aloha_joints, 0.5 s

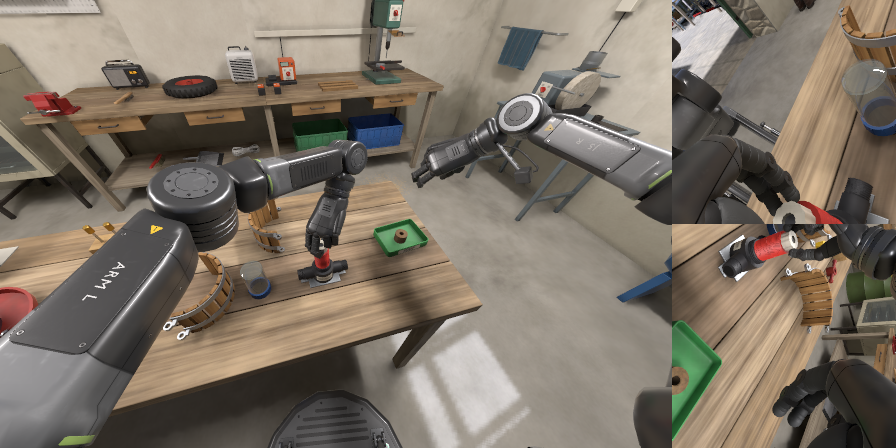R joints 103 57 -95 79 -62 60 89, 592 -307 238, 54 -8 -84, -9 98 -15, 50, tips 15 14 124, 24 79 125, 6 79 125, -10 40 66, -22 39 60. L joints 95 -7 -103 47 116 -116 -155, 464 -1 142, 0 0 -100, 86 -50 0, 27, tips 19 -25 124, 24 -68 126, 5 -66 125, -10 -43 56, -22 -42 51. Torso joints 273. Base. Head -4 42. Camera 104 -9 585, 70 -6 -72, -8 -100 0
[1.663, -0.124, -1.800, 0.818, 2.021, -2.019, -2.703, 0.28, 0.019, -0.025, 0.124, 0.024, -0.068, 0.126, 0.005, -0.066, 0.125, -0.010, -0.043, 0.056, -0.022, -0.042, 0.051, 1.802, 0.992, -1.663, 1.387, -1.083, 1.048, 1.546, 0.52, 0.015, 0.014, 0.124, 0.024, 0.079, 0.125, 0.006, 0.079, 0.125, -0.010, 0.040, 0.066, -0.022, 0.039, 0.060, 0.273, 0.000, 0.000, 0.000, -0.077, 0.739]

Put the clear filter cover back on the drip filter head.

[1.739, 0.101, -1.759, 1.009, 2.241, -1.909, -2.265, 0.70, 0.015, -0.005, 0.124, 0.024, -0.089, 0.126, 0.007, -0.088, 0.125, -0.010, -0.041, 0.063, -0.021, -0.040, 0.055, 1.804, 0.990, -1.663, 1.387, -1.084, 1.049, 1.548, 0.53, 0.015, 0.014, 0.124, 0.024, 0.079, 0.125, 0.006, 0.079, 0.125, -0.010, 0.040, 0.066, -0.021, 0.039, 0.059, 0.273, 0.000, 0.000, 0.000, -0.077, 0.739]
